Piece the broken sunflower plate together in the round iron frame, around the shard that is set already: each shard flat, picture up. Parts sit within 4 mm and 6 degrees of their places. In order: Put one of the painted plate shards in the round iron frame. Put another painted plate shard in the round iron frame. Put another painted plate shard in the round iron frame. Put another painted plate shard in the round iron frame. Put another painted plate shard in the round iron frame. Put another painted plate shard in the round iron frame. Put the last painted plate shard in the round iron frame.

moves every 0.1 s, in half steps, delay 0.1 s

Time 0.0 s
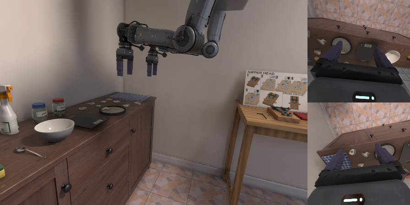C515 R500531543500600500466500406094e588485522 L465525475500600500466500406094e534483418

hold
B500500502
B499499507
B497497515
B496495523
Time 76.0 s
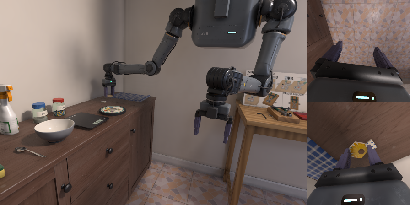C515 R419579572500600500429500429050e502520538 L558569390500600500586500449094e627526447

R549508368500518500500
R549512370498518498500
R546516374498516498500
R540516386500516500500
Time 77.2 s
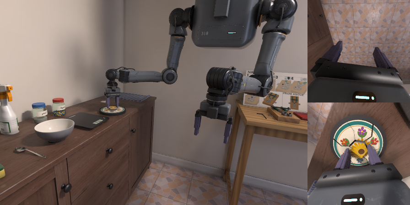C515 R437585516500600500413500450050e528528523 L558569390500600500586500449094e627526447

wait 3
R500500500
R500502500500498500500
R500504498
R500506498
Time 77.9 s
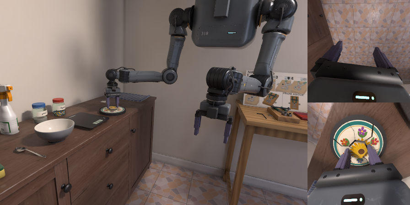C515 R438585516500600500413500450050e528528523 L558569390500600500586500449094e627526447

R500504500
R500504500
R500506500
R500506500
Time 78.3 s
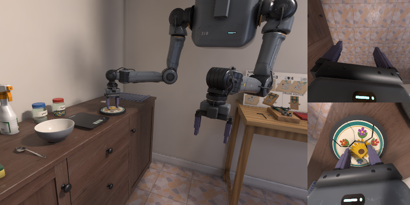C515 R438586516500600500414500449050e528528522 L558569390500600500586500449094e627526447

R500504500
R500504500
hold
R500502500
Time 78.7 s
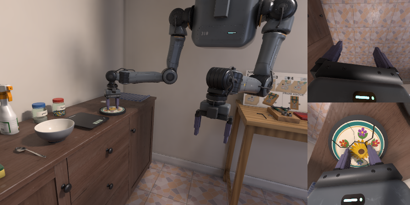C515 R438587516500600500414500449050e528528522 L558569390500600500586500449094e627526447

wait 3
R500500500500500500540
R500500500500500500540
R500500500500500500540
R500500500500500500540
R500500500500500500540
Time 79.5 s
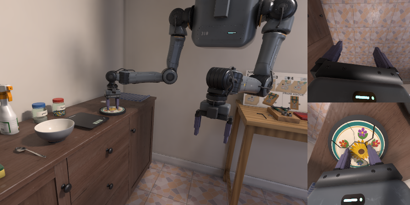C515 R438588516500600500414500449050e528528522 L558569390500600500586500449094e627526447

R500500500500500500534
hold
hold
R500490500
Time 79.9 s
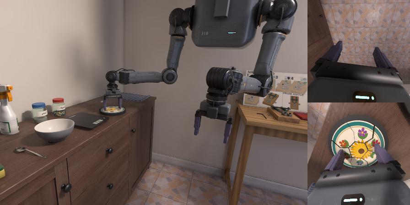C515 R438588516500600500414500449094e528528522 L558569390500600500586500449094e627526447

R496472501
R485452499
R471434498
R460430496
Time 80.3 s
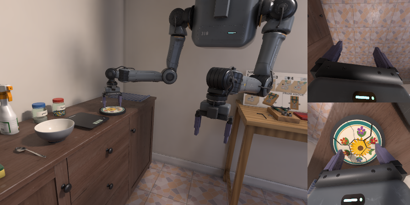C515 R436582516500600500414500449094e527528523 L558569390500600500586500449094e627526447

R454440495
R465458497
R479478498
R492492500
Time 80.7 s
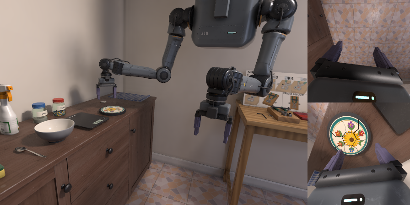C515 R427569515500600500414500449094e517526523 L558569390500600500586500449094e627526447

hold
hold
hold
hold
